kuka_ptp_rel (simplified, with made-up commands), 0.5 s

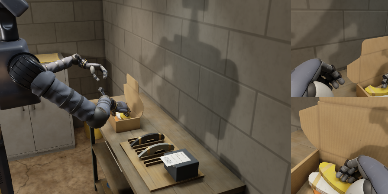R joints 46 14 -78 79 5 -42 98, 585 95 65, 14 53 -83, 99 -5 13, 44, tips 15 17 124, 21 76 125, 4 76 125, -12 80 121, -28 79 109. L joints 21 46 -3 78 102 -63 -24, 580 348 216, 8 -67 -74, -92 24 -32, 26, tips 15 -26 124, 21 -67 126, 4 -67 125, -12 -68 122, -28 -70 109. Torso joints 762. Base. Camera -76 -1377 809, 46 81 -37, 87 -50 0

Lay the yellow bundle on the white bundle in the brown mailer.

R: PTP_REL {A1 1.25, A2 1.32, A3 0.51, A4 3.13, A5 2.10, A6 -2.18, A7 -1.14}
R: GRIP(35.7)
R: SET_thumb({thumb_x 1.0, thumb_y 7.4, thumb_z -0.5})
R: SET_index({index_x -0.5, index_y -3.5, index_z 0.0})
R: SET_middle({middle_x 0.1, middle_y -3.4, middle_z -0.6})
R: SET_ring({ring_x -0.6, ring_y 2.8, ring_z 0.3})
R: SET_little({little_x 0.1, little_y -4.2, little_z 0.0})
L: PTP_REL {A1 -0.19, A2 0.08, A3 0.10, A4 0.28, A5 0.02, A6 0.08, A7 0.11}
L: GRIP(26.4)
